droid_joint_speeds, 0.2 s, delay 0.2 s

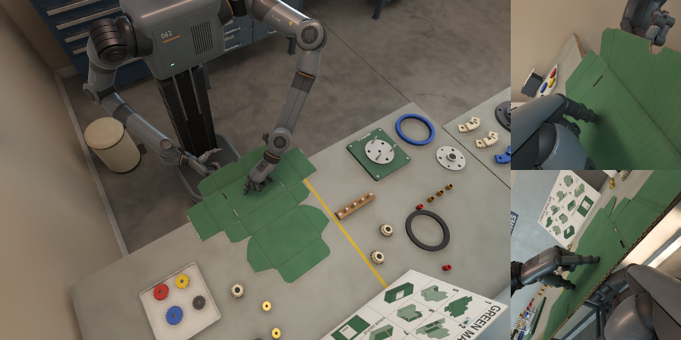R joints -29 25 -21 114 104 -24 9, 380 -57 886, 18 98 0, 94 -17 -30, 47, tips 17 3 123, 27 89 125, 6 44 75, -13 40 67. L joints 78 42 -119 88 11 4 50, 551 8 875, 26 -2 -97, -6 100 -3, 67, tips 12 8 123, 29 -107 123, 6 -44 74, -13 -40 65. Torso joints 761. Base. Camera 929 -283 1892, -39 27 -88, 55 83 2

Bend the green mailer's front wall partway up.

[-0.26, -0.75, 0.16, 0.33, -2.36, -0.79, 1.85, 0.51, 0.000, 0.000, 0.000, 0.000, 0.000, 0.000, 0.000, 0.000, 0.000, 0.000, 0.000, 0.000, 0.02, -0.01, -0.01, -0.01, 0.01, 0.01, 0.01, 0.30, 0.000, 0.000, 0.000, 0.000, 0.000, 0.000, 0.000, 0.000, 0.000, 0.000, 0.000, 0.000, -0.004, 0.000, 0.000, 0.00]
